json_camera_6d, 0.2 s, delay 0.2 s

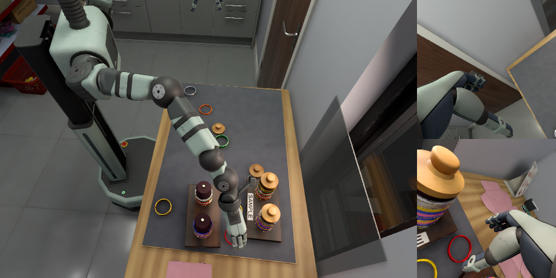R 90 285 766, 3 56 83, 25 80 -54, 79, tips 12 -6 104, 18 86 105, 3 86 105, -10 87 102. L -8 -474 878, -1 56 83, -98 14 -10, 81, tips 13 10 103, 18 -89 104, 3 -89 105, -11 -90 102. Base. Camera 893, 1 -56 -83
{"right": {"position": [0.090, 0.285, 0.766], "rotation": [0.967, -0.229, 0.116, 0.255, 0.800, -0.544], "gripper": 0.079, "thumb": [0.012, -0.006, 0.104], "index": [0.018, 0.086, 0.105], "middle": [0.003, 0.086, 0.105], "ring": [-0.010, 0.087, 0.102]}, "left": {"position": [-0.008, -0.474, 0.878], "rotation": [0.172, 0.817, -0.550, -0.985, 0.138, -0.104], "gripper": 0.081, "thumb": [0.013, 0.010, 0.103], "index": [0.018, -0.089, 0.104], "middle": [0.003, -0.089, 0.105], "ring": [-0.011, -0.090, 0.102]}, "base": [0.000, 0.000, 0.000]}

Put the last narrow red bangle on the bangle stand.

{"right": {"position": [0.086, 0.312, 0.812], "rotation": [0.966, -0.231, 0.115, 0.256, 0.798, -0.545], "gripper": 0.080, "thumb": [0.012, -0.007, 0.104], "index": [0.018, 0.086, 0.105], "middle": [0.003, 0.086, 0.105], "ring": [-0.010, 0.086, 0.102]}, "left": {"position": [-0.007, -0.475, 0.878], "rotation": [0.172, 0.817, -0.551, -0.985, 0.138, -0.104], "gripper": 0.081, "thumb": [0.013, 0.010, 0.103], "index": [0.018, -0.089, 0.104], "middle": [0.003, -0.089, 0.105], "ring": [-0.011, -0.090, 0.102]}, "base": [0.000, 0.000, 0.000]}
